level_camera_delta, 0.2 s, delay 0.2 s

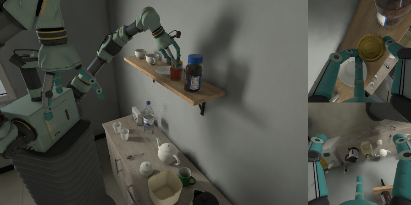R -231 234 421, 0 100 0, 25 0 97, 142, tips 0 -82 147, 71 41 147, -71 41 147. L 111 266 884, 56 83 4, -6 8 -99, 38, tips 0 62 150, 7 -7 147, -7 -6 147. Camera 1008, 0 51 86, 100 0 0

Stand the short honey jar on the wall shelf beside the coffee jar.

R498499500500500500500 L506513505500500499485t500476500i493515493m508515493
